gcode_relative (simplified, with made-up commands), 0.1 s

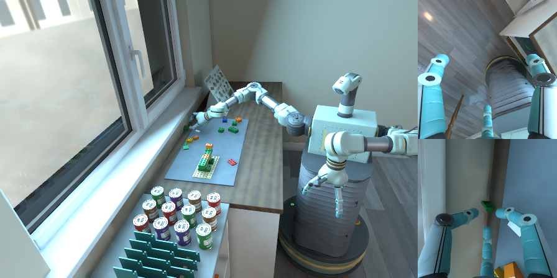R 46 -866 60, -12 -82 -56, 29 51 -81, 37, tips 0 -27 147, 23 13 146, -23 13 147. L 510 -16 130, 0 0 -100, 0 -100 0, 142, tips 0 82 147, 71 -41 147, -71 -41 147. Base. Camera 1325 -52 841, -75 -41 -51, -44 89 -7

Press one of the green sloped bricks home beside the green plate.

T1 G91 G1 X1.7 Y-2.0 Z-0.9 A-0.3 B2.0 C0.8 S37.6
